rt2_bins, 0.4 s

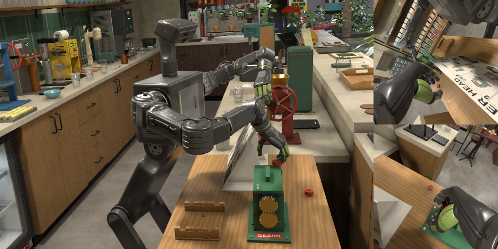R 418 14 199, -33 21 -92, 89 38 -23, 54, tips 15 12 124, 21 81 125, 4 81 125, -10 87 122, -25 90 108. L 302 314 321, 22 -6 -97, 3 100 -5, 25, tips 15 -27 124, 21 -67 126, 3 -67 125, -13 -67 121, -27 -69 109. Base. Camera 860 -1385 767, -47 84 -28, 88 47 -7

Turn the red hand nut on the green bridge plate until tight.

0 148 86 128 128 128 128 112 128 128 128 128 128 128 128 128 128 127 126 128 128 128 128 128 127 128 128 128 128 188 128 128 128 128 128 128 128 128 128 128 128 128 128 128 128 128 128 128
